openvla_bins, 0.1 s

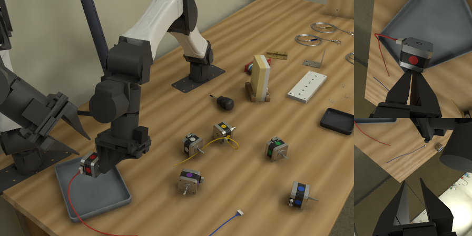R -166 43 642, 70 59 41, 55 -81 21, 28. L -161 109 830, -10 94 32, 38 -26 89, 4. Camera 651, 0 -80 -60

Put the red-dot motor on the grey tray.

119 128 124 128 136 134 93 125 135 132 132 124 124 0
